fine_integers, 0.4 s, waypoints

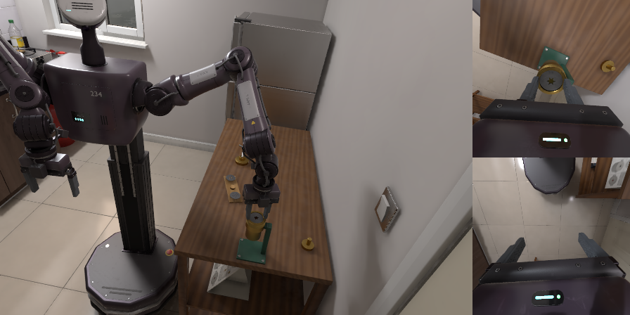R 376 -12 279, 0 0 -100, 0 100 0, 110. L 299 601 191, -1 0 -100, -21 98 0, 50. Base. Camera 980 494 872, -83 2 -56, -5 99 10
37564,-1228,27902,4,-31395,28,11000,29895,60093,19107,3241,-31196,-48,5009,0,0,0

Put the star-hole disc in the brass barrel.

37561,-1207,27908,4,-31405,33,11000,29867,60068,19694,3234,-31181,-55,6134,6,-7,-1
